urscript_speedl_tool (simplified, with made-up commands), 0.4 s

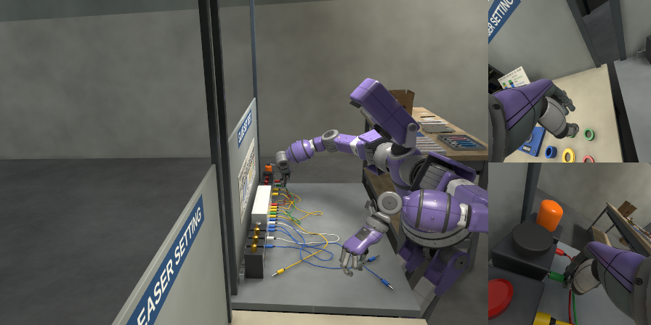R 187 841 2060, -5 100 1, 33 0 94, 0, tips 15 39 124, 22 54 125, 5 50 125, -10 43 56. L 296 675 963, 0 100 0, 92 0 40, 26, tips 15 -26 124, 23 -67 126, 6 -68 125, -10 -40 66. Base. Camera 899, -2 32 95, 100 5 0

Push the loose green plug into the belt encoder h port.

right: speedl(in_tool([0.010, -0.002, 0.002, -0.01, -0.01, 0.22]), a=5)
right: rq_move(255)
right: set_thumb([0.000, 0.000, 0.000])
right: set_index([0.000, 0.000, 0.000])
right: set_middle([0.000, 0.000, 0.000])
right: set_ring([0.000, 0.000, 0.000])
left: speedl(in_tool([0.000, 0.000, 0.000, 0.00, 0.00, 0.00]), a=5)
left: rq_move(188)
left: set_thumb([0.000, 0.000, 0.000])
left: set_index([0.000, 0.000, 0.000])
left: set_middle([0.000, 0.000, 0.000])
left: set_ring([0.000, 0.000, 0.000])
set_base([-0.001, 0.000, -0.002])
